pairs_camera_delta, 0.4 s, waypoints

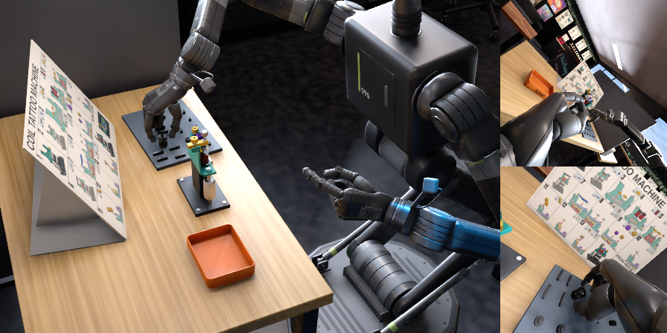R -209 -75 1556, -3 79 61, -92 22 -33, 17, tips 15 25 124, 15 70 126, 6 44 74, -10 40 66, -22 39 60. L 166 4 1289, -42 -66 62, 90 -25 35, 0, tips 33 -78 95, 29 -110 121, 6 -40 64, -10 -38 59, -22 -38 54. Base. Camera 1798, 0 -78 -62

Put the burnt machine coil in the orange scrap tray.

R: position x=+0 y=+0 z=+0 rotation rx=-0.2 ry=+0.2 rz=+0.2 grip=-9 thumb thumb_x=+0 thumb_y=+6 thumb_z=+0 index index_x=+1 index_y=-7 index_z=+0 middle middle_x=+0 middle_y=+0 middle_z=+0 ring ring_x=+0 ring_y=+0 ring_z=-1 little little_x=+1 little_y=+0 little_z=-1 | L: position x=+0 y=+0 z=+0 rotation rx=+0.1 ry=+0.0 rz=+0.0 thumb thumb_x=+0 thumb_y=+0 thumb_z=+1 index index_x=+0 index_y=+0 index_z=+0 middle middle_x=+0 middle_y=+0 middle_z=+0 ring ring_x=+0 ring_y=+1 ring_z=+0 little little_x=+0 little_y=+0 little_z=+0 | base forward=+0 left=+0 turn_left=+0.0
